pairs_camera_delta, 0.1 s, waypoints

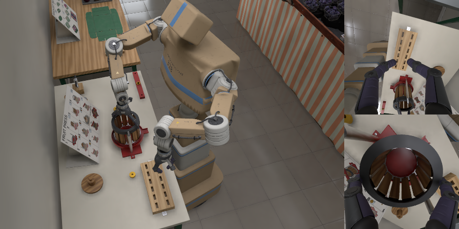R -273 44 1743, -1 64 77, 88 38 -30, 126, tips 0 -88 137, 0 86 138. L -36 254 1382, -1 64 77, -85 40 -34, 24, tips 0 20 146, 0 -20 147. Base. Camera 1537, 1 -64 -77

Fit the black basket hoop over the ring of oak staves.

R: position x=+0 y=+4 z=+6 rotation rx=-0.1 ry=+0.0 rz=+0.0 thumb thumb_x=+0 thumb_y=+32 thumb_z=+10 index index_x=+0 index_y=-52 index_z=+11 | L: position x=+0 y=+0 z=+0 grip=+1 thumb thumb_x=+0 thumb_y=+0 thumb_z=+0 index index_x=+0 index_y=-2 index_z=+0 | base forward=+0 left=+0 turn_left=+0.0
